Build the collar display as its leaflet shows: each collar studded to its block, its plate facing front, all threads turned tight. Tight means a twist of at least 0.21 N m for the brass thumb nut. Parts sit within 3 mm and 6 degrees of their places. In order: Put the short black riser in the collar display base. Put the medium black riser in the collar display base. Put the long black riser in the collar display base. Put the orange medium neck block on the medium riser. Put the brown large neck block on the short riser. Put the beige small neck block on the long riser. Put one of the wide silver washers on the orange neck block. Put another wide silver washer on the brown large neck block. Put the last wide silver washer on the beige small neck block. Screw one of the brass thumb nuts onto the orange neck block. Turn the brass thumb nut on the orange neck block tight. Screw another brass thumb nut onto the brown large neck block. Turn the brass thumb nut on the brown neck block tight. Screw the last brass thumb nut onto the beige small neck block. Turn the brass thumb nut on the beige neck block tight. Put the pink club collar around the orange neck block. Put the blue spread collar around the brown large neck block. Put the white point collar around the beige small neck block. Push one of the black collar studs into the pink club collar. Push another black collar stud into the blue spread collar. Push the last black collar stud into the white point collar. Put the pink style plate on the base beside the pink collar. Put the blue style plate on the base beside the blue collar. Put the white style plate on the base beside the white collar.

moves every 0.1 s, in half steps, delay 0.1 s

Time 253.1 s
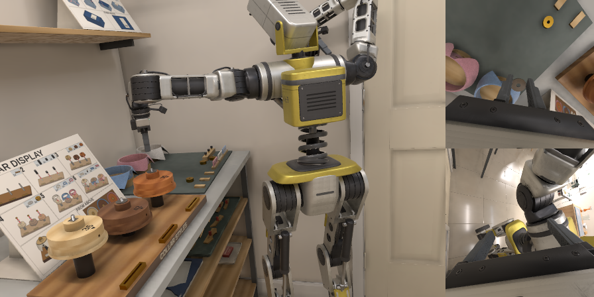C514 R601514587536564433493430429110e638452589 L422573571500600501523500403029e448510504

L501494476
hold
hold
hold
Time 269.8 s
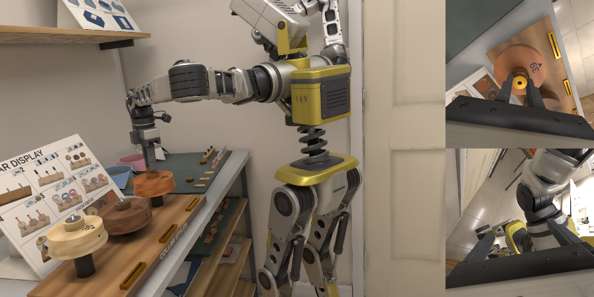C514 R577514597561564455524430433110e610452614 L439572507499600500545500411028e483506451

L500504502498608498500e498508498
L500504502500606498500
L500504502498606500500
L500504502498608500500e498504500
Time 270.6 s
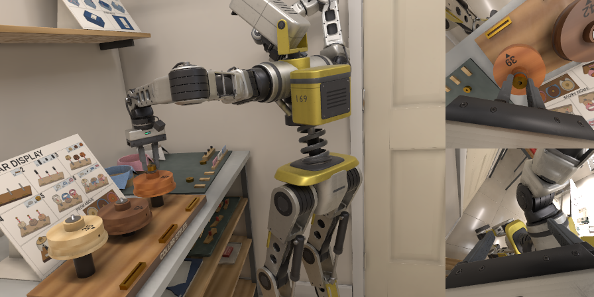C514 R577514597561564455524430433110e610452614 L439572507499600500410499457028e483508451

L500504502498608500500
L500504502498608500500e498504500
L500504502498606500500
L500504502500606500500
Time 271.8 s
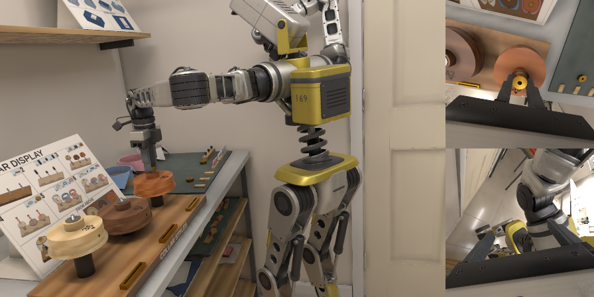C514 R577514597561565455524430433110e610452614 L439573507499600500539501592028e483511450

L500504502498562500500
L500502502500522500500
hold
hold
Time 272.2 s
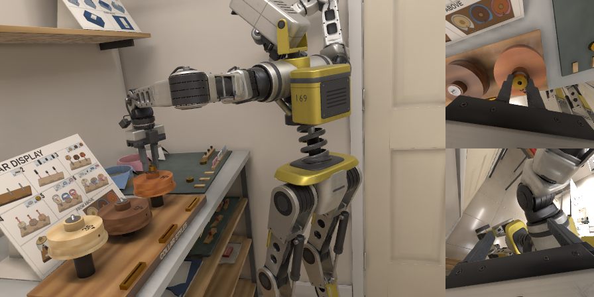C514 R577514597561564455524430433110e610452614 L439573507499600500570501572028e483510450

L500504502500502500510
hold
L500502500500500500500
hold
L500498500500492500500
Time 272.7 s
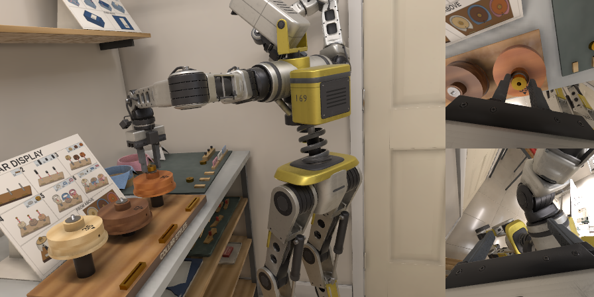C514 R577514597562564455524430433110e610452614 L439573508499600500570501571038e483510451

L500500500500454500500e500504500
L500500500500412500500
L500500500502394500500
L500500500502390500500e500500500
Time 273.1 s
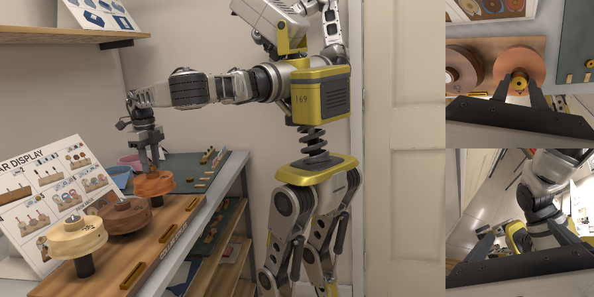C514 R577514597562564455524430433110e610452614 L439573508499600500542501591038e483511451

L500500500500390500500
L500500500500390500500
L500500500500390500500e500500500
L500500500500390500500
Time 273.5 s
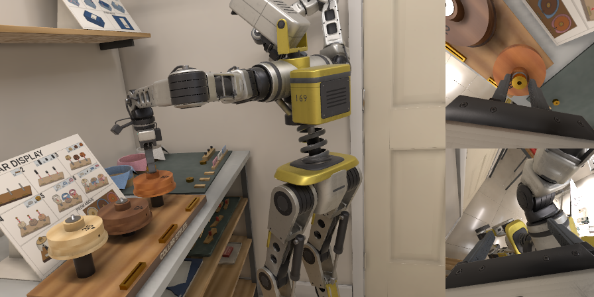C514 R577514597561564455524430433110e610451614 L439573508499600500461500592038e483509451

L500500500500390500500
L500500500500390500500e500496500
L500500500502390502500
L500500500502390502500e502500500
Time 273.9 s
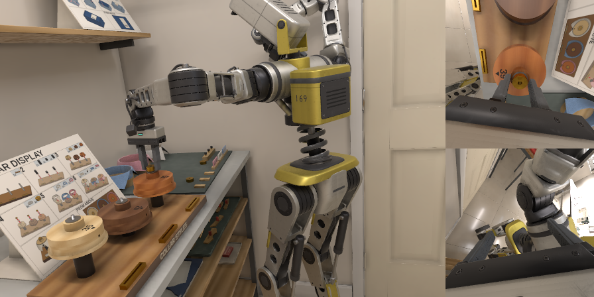C514 R577514597562564455524430433110e610452614 L439573508500600500405500533038e483509451

L500500500500390500500
L500500500500390500500
L500500500502390500500e502498500
L500498500502390500500
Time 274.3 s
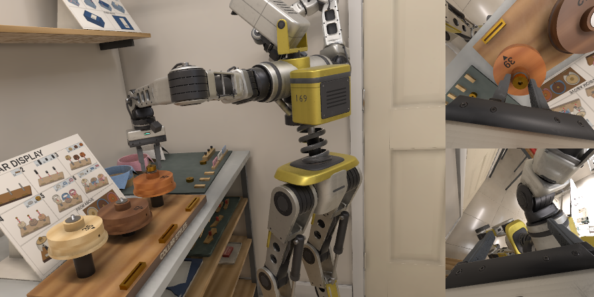C514 R577514597561564455524430433110e610452614 L439573508499600499412499452038e483508451

L500498500502390500500e500502500
L500500500500390500500
L500502500500392500500
L500500500502392500500e502496500
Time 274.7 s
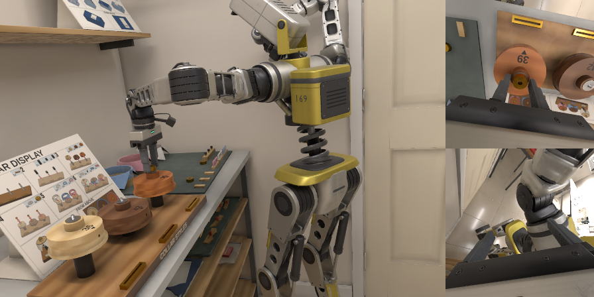C514 R577514597561565455524430433110e610452614 L439573508499600500477499403038e483508451

L500500500502390500500
L500500500502390500500e500502500
L500500500500390500500
L500500500500390500500
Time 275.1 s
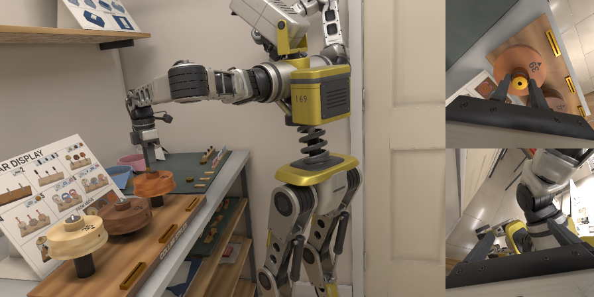C514 R577514597561564455524430433110e610452614 L439573508500600500556500417038e483507451

L500500500500390502500e502494500
L500498500500390502500
L500500500502390500500e502496500
L500500500502398500500
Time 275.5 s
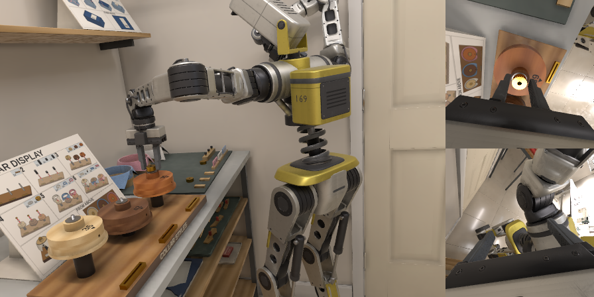C514 R577514597562564455524430433110e610452614 L439573508499600499599501487038e483506451

L500500500500436500500
L500500500500478500500
hold
L500500500500500500462
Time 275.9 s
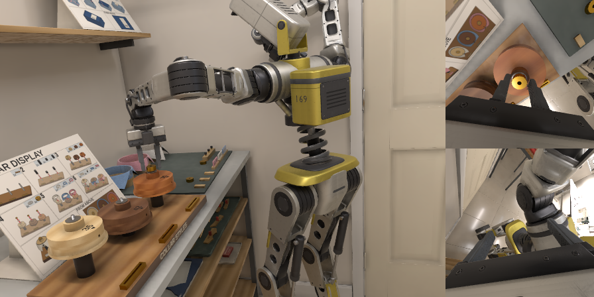C514 R577514597562564455524430433110e610452614 L439573508499600500594501535038e483505451

hold
hold
hold
L500500502500508500500
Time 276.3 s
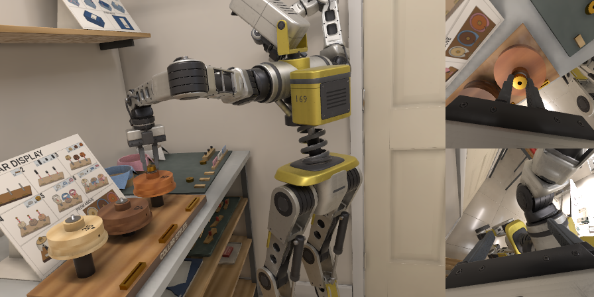C514 R577514597561564455524430433110e610452614 L439573508499600500593501536026e483505451

L500500502500546500500e500508498
L500500502500588500500
L500500502500608500500
L500500502500610500500e500508498
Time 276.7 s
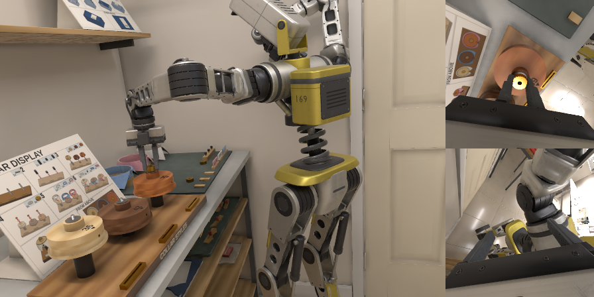C514 R577514597561564455524430433110e610452614 L439573508499600500600501492026e483506451

L500500502498610500500
L500500502498612500500
L500500502498612500500e498508500
L500500502498610500500
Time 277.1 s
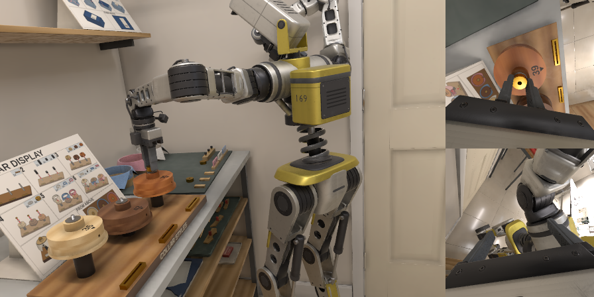C514 R577514597561564455524430433110e610452614 L439573508499600500560501420026e483506451

L500500502498610500500
L500500502498612500500e498504500
L500500502498612500500
L500500502498610500500
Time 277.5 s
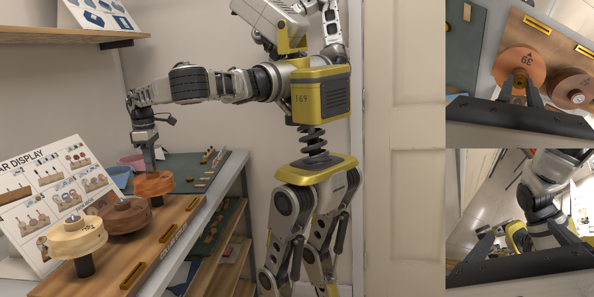C514 R577514597561564455524430433110e610452614 L439573507499600500481500402026e483508451

L500500502498610500500e498504500
L500500502498610500500
L500500502498612500500e498504500
L500500502498612500500
